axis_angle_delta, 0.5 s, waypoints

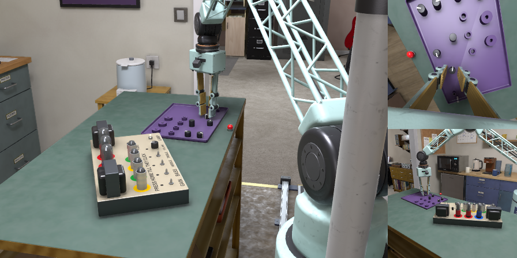R 696 -661 39, 0 0 -100, 98 -20 0, 37. Base. Camera -98 750 595, 48 -80 -37, -86 -52 -1

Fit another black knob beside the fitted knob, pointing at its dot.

position: 0.0 0.0 -0.6; rotation: -0.22 -0.95 -0.23 0.1; gripper: 0.0
base: 0.0 0.0 0.0
